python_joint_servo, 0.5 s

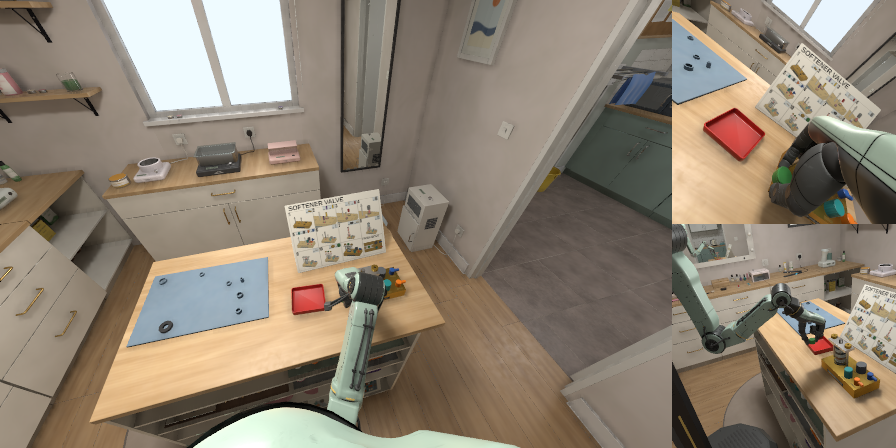R joints 49 5 121 17 -94 -24, 425 -302 132, 0 -1 -100, 95 -32 0, 12, tips 20 34 148, 21 74 150, 8 54 76, -14 52 67. Torso joints 718. Camera 67 -46 860, 63 -40 -67, -54 -84 -1
arm.servo_j([0.851, 0.089, 2.113, 0.293, -1.633, -0.427])
arm.gripper.move(0.012)
arm.move_thumb(0.020, 0.034, 0.148)
arm.move_index(0.021, 0.074, 0.150)
arm.move_middle(0.008, 0.054, 0.076)
arm.move_ring(-0.014, 0.052, 0.067)
torso.move(0.718)

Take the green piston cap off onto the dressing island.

arm.servo_j([0.823, -0.087, 1.996, 0.287, -1.349, -0.487])
arm.gripper.move(0.000)
arm.move_thumb(0.021, 0.042, 0.146)
arm.move_index(0.022, 0.067, 0.148)
arm.move_middle(0.008, 0.053, 0.075)
